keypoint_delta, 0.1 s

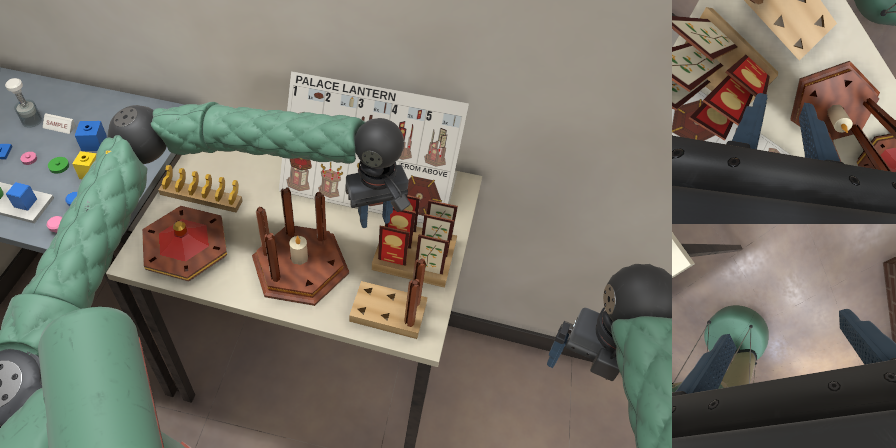R 363 896 435, 0 100 0, 87 0 -50, 110. L 60 1017 841, -1 100 0, -97 -1 -25, 36. Base. Camera 1236, -1 78 63, 100 2 0

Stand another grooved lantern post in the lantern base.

R501500500499500500499501500 L540504465502500500502499499 B500500500
